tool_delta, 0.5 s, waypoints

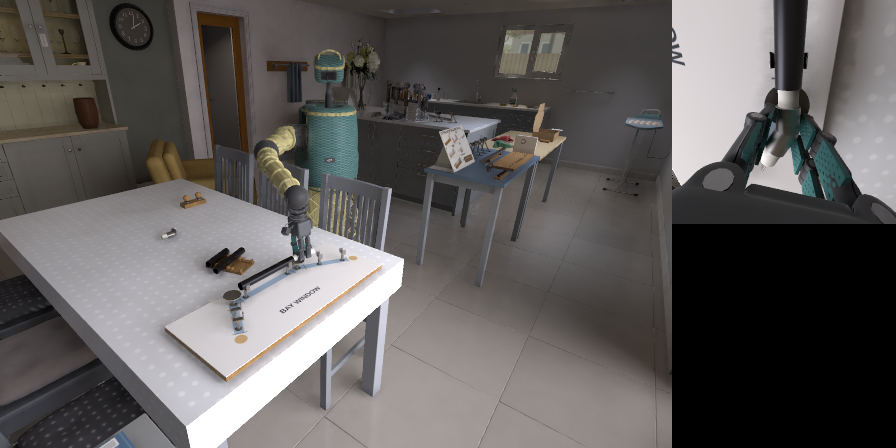R -116 667 1232, 6 100 7, -58 -2 81, 33. Base. Camera 1483, 1 40 91, 100 -2 0

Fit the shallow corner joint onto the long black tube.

R512496500502508501468 B500500500
